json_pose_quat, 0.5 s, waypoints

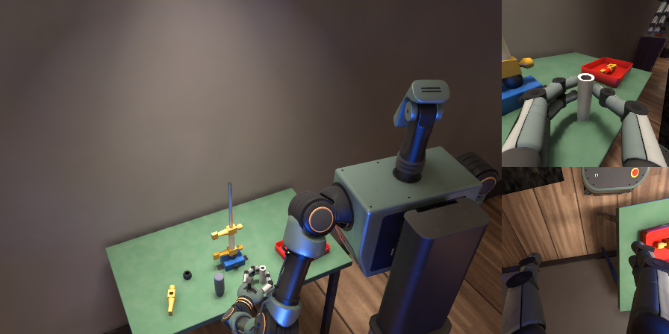R 401 -201 154, 0 0 -100, 0 100 0, 126, tips 0 -75 146, 12 74 147, -12 74 147. L 348 263 63, 75 -65 -10, -66 -75 0, 17, tips 0 17 145, 12 -17 146, -12 -17 146. Base. Camera -681 652 1422, 74 -25 -62, -32 -95 0
{"right": {"position": [0.401, -0.201, 0.154], "rotation": [0.001, 0.000, -1.000, 0.000], "gripper": 0.126, "thumb": [0.000, -0.075, 0.146], "index": [0.012, 0.074, 0.147], "middle": [-0.012, 0.074, 0.147]}, "left": {"position": [0.348, 0.263, 0.063], "rotation": [0.234, 0.696, -0.260, 0.627], "gripper": 0.017, "thumb": [0.000, 0.017, 0.145], "index": [0.012, -0.017, 0.146], "middle": [-0.012, -0.017, 0.146]}, "base": [0.000, 0.000, 0.000]}

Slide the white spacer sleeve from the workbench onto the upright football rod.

{"left": {"position": [0.349, 0.271, 0.127], "rotation": [0.287, 0.673, -0.318, 0.603], "gripper": 0.002, "thumb": [0.000, 0.003, 0.139], "index": [0.012, -0.005, 0.142], "middle": [-0.012, -0.006, 0.142]}}
